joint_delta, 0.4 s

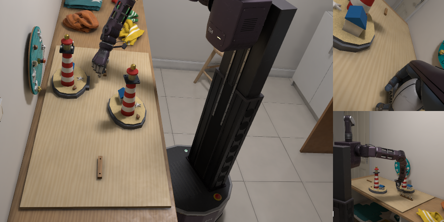R joints 83 52 -142 78 20 13 57, 481 -291 69, 5 -4 -100, 66 75 0, 13, tips 12 21 104, 12 58 106, 6 36 62, -8 33 56, -18 33 50. Torso joints 799. Base. Camera 966 976 1032, -44 -63 -64, -88 45 17

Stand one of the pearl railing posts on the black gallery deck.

R524501468495492533516501t500500500i500500500m500501500r500500500l500500500 B500500500
